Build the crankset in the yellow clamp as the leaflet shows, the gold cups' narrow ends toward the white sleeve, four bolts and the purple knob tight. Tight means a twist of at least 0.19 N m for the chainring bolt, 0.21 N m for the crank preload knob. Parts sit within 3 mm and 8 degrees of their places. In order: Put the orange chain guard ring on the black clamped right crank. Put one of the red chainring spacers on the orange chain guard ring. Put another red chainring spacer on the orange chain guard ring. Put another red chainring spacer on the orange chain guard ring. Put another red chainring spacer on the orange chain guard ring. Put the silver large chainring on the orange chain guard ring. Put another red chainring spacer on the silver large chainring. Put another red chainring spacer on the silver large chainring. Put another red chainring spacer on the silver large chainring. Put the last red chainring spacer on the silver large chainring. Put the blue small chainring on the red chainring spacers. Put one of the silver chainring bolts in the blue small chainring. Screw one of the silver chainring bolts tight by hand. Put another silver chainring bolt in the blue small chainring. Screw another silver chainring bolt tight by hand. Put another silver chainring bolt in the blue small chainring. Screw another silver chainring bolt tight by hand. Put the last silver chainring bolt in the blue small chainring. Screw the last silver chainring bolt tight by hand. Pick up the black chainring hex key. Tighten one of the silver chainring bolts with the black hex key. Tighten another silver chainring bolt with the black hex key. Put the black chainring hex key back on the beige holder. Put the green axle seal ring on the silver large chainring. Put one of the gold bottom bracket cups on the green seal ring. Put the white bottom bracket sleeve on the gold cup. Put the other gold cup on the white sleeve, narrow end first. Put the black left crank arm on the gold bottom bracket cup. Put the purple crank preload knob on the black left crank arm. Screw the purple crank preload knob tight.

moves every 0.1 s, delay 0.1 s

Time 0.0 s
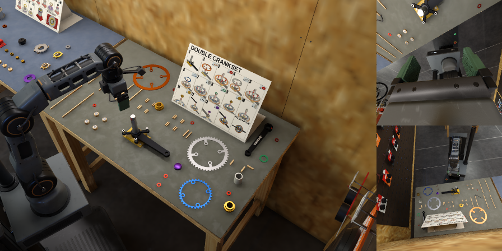C551 R440742472500600500555500417094e373705420

hold
R500498500
R500492500e500493500
R500485500e500484500
R500479500e500478500
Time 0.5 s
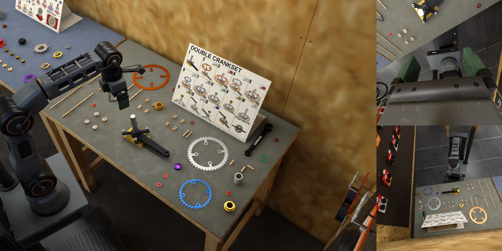C551 R440738472499600500555500417094e373702420

R500474500e500478500
R500474500e501479500
R500477500e500479500
R500479500e500479500
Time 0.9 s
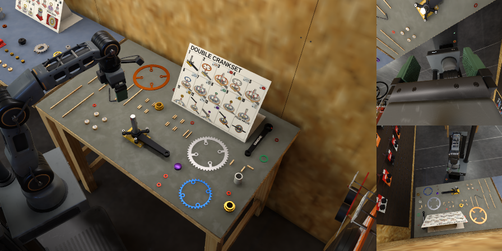C551 R440729472500600500555500417094e373695420

R500480500e500479500
R500479500e500479500
R500478500e500479500
R500479500e500479500
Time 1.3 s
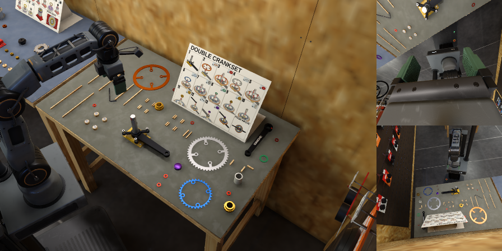C551 R440719472500600500555500417094e373684420

R500480500e500479500
R500482500e500479500
R500486500e499479499
R500493500e499487499
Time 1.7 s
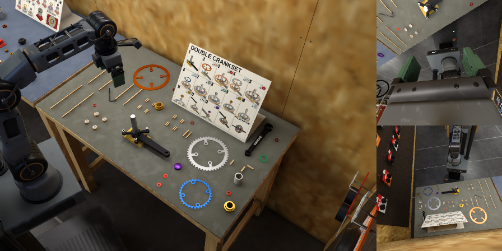C551 R440711472499600500555500417094e373675420

hold
hold
hold
R500499499
hold
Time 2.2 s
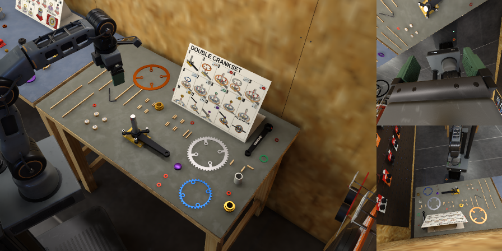C551 R440711472500600500555500417094e373674420

B500500496
B500500489
B500500478
B500500468
B500500458
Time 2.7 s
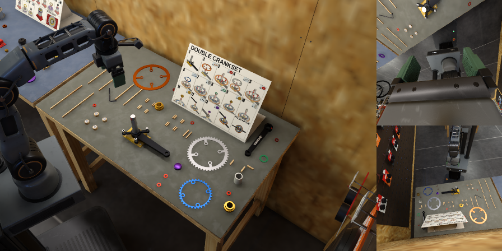C551 R442711468500600500552500414094e374674419

R501500499 B500500450
B500500443
B500500436
B500500430
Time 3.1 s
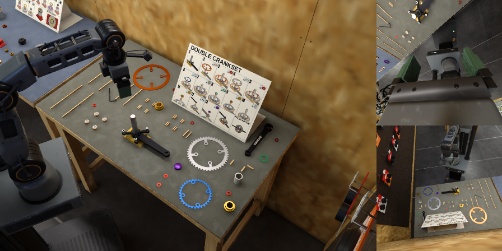C551 R449711456500600500540500409094e375674416

B500500425
B500500421
B500500418
R500499499 B500500416
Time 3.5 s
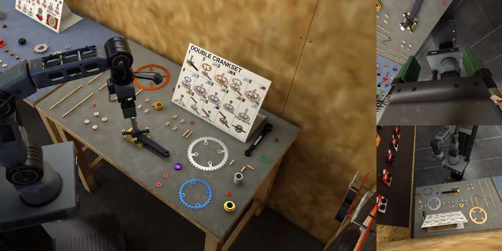C551 R459711431500600500517500401094e377674410

B500500416
B500500416
B500500418
B500500421
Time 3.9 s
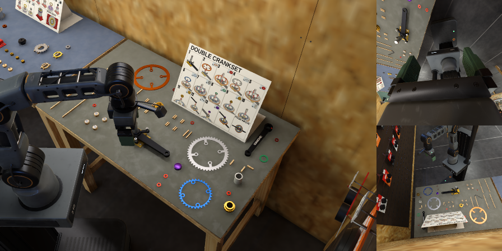C551 R462711405500600500493500400094e377674404

B500500426
B500500431
B500500437
B500500445
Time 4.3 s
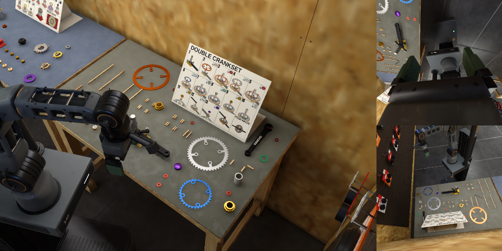C551 R459711384500600501474500403094e377674400

R501500501 B500500453
B500500462
B500500471
B500500481
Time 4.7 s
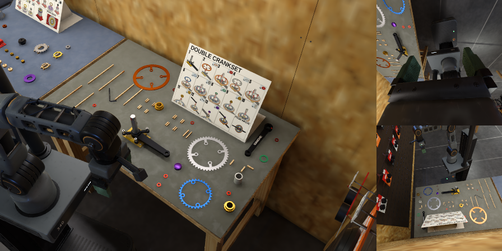C551 R455711368500600501459500409094e376674397

B500500490
R500500501 B505500498
B516500501
B524500501
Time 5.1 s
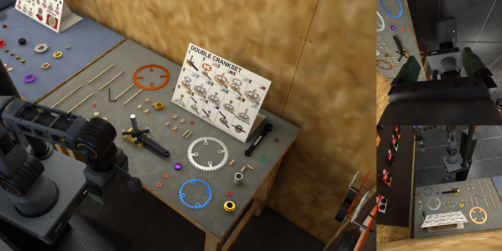C551 R455710366500600500457500410094e378674395

B522500500
B511500501
B503500505
B501500512
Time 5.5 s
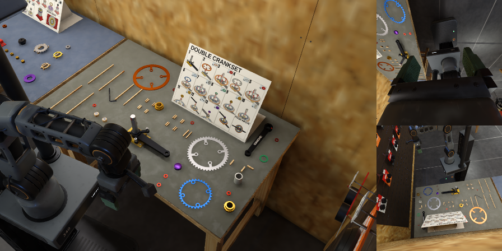C551 R462711362500600501457500410094e383674393

B504500521
B506500529
R500500501 B507500536
B508500543
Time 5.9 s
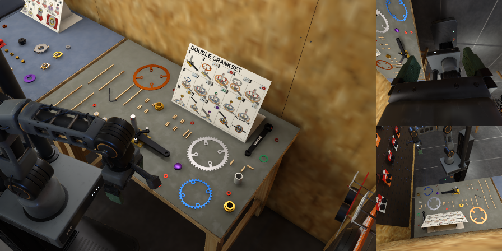C551 R466711368500600501463500407094e386674394

B509500549
B511501556
B512501561
B513501566
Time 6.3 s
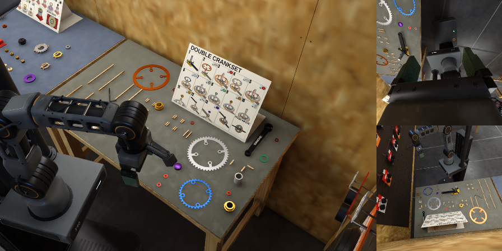C551 R472711381500600500475500403094e389674395

B514501570
R500500501 B515501576
B516501580
B516501582
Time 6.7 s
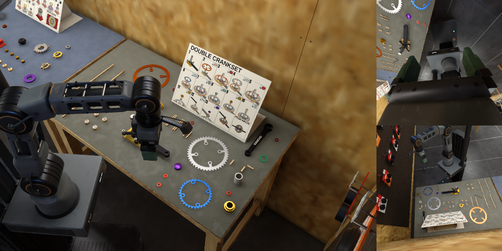C551 R480711402500600500495500400094e396674399

B517501584
B517502586
B517502588
B517502587
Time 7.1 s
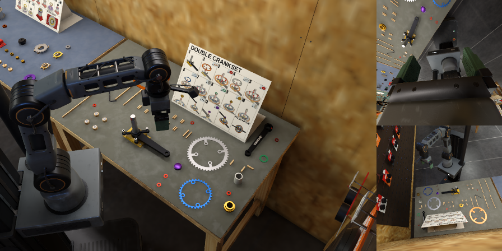C551 R483711429500600500520500402094e402674406

B517502585
B517502584
B516502582
B516502579
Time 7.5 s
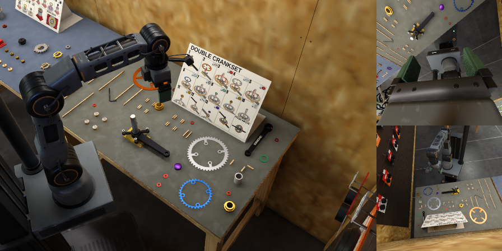C551 R479711460499600500547500412094e408674416

B515502576
B514502572
B513501567
B512501562
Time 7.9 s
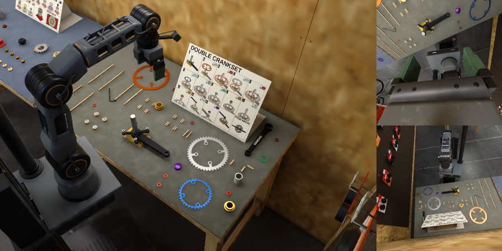C551 R469711483499600500565500424094e409674424

B511501557
B510501552
B509501545
R501500499 B507501538
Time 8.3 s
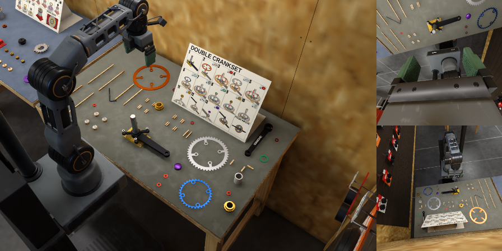C551 R460711496500600500575500434094e410674428

B506501530
B504501523
B503501515
R501500500 B501501508
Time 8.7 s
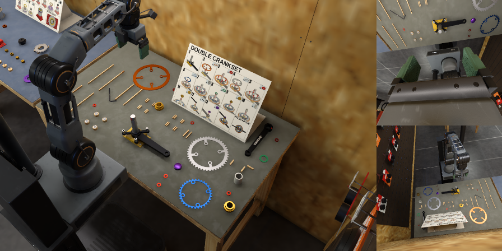C551 R453711504500600500581500442094e410674432

hold
hold
R500495501500499500460 B500500500
R499492503500498500460
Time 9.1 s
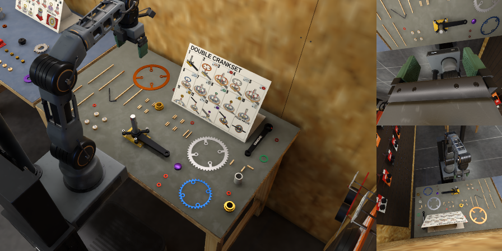C551 R453711505499600500582500443094e410674432

R498501509500495500460
R497516515500491500500
R497532523500486500500
R496542527500483500460
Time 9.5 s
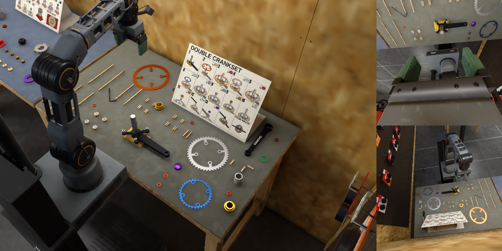C551 R452712508500600500586500449087e411674434

R495548530500482500460
R495550531500481500460
R495550531501480500500
R495550531501480500500
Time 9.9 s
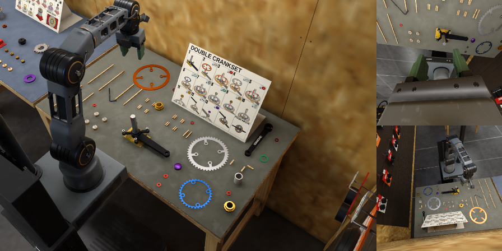C551 R450734522500600499597500476046e415677446

R495550531500481500500
R495550531500481500500
R495550531501481500500
R495549531501480500500
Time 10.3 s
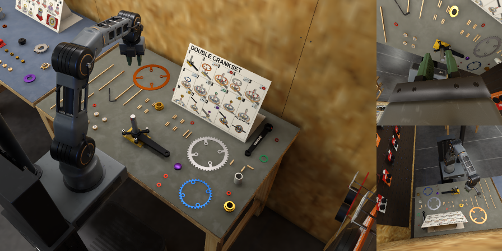C551 R447752533500600499600500501029e417681456

R495549532501480500500
R495550532501481500500
R495550531501481500500
R495550531501481500500
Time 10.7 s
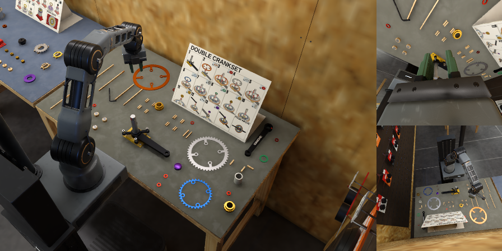C551 R445773546500600499596501529029e420691471

R495550532501481500500
R495550532501481500500
R495549532501481500500
R495548531501481499500
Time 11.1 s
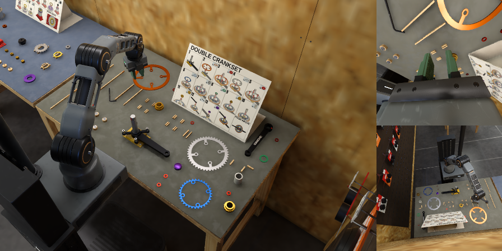C551 R443795558499600499584501554029e422706485

R495544528501483499500
R496537523501485500500
R498526517500489500500
R499517511500493500500
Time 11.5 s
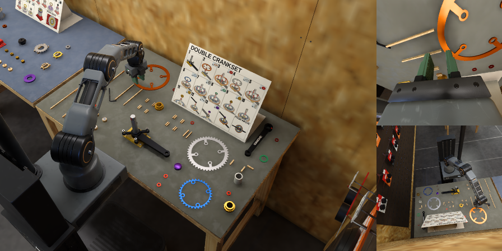C551 R440815570500600500567501575029e422728497

R499508506501497500500
hold
hold
hold
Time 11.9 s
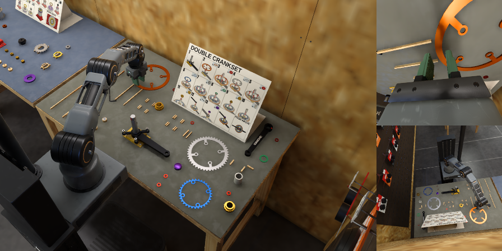C551 R440818573500600500563500577029e422731498

hold
R500501500
R500504500
R500506501
R500506501
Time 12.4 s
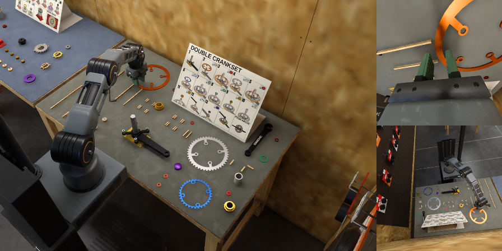C551 R440819573500600500564500577029e422731498

R500505501500501500500
R500506500
R500506500
R500506501
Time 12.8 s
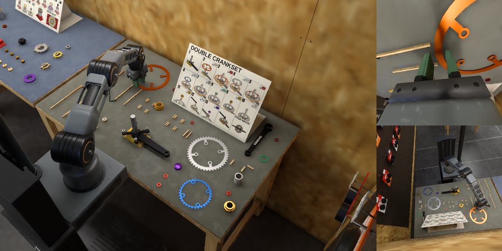C551 R440821573500600500564500577029e422733498

R500505501
R500505500
R500505500
R500505500
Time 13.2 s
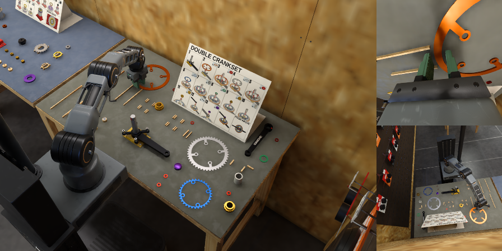C551 R440823573500600500564500577029e422735499

R500506500
R501505500
R501505500
R500504500
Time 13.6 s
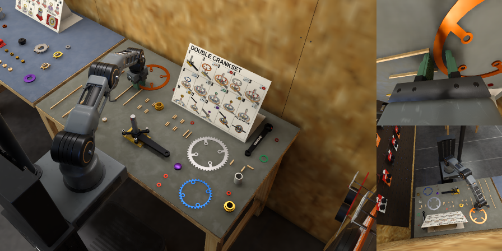C551 R440826573500600500564500577029e422737499

R500500500
hold
hold
hold
hold
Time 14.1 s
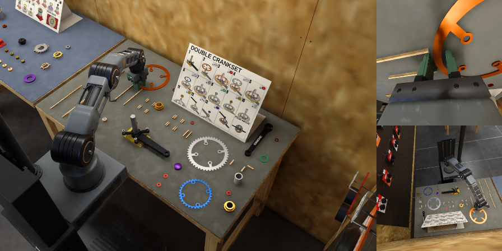C551 R440826573500600500564500577029e423737499

hold
R500500500500500500471
hold
hold
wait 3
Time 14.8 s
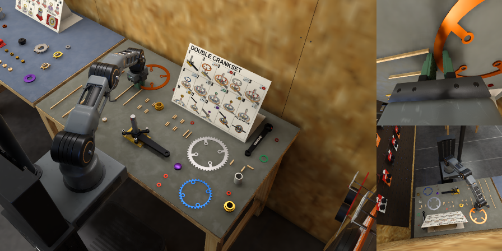C551 R440826573500600500564500577017e422737499

R500500500
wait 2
R500490500
R500478499500501500500
R499463494501504500500
R497454486500509500500
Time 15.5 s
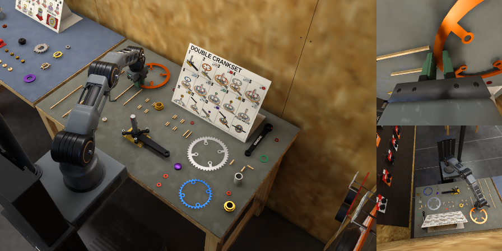C551 R440822573500600500565500576017e422734499

R495450477500515500500
R493453469500521500500
R492458463500525500500
R491462460499526500500
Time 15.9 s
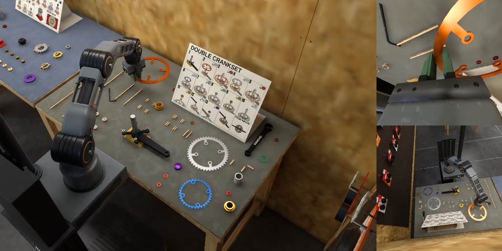C551 R438803565500600501579500561017e421713491

R491465458499527500500
R490467457500528500500
R490468457500529500500
R490468457499529500500
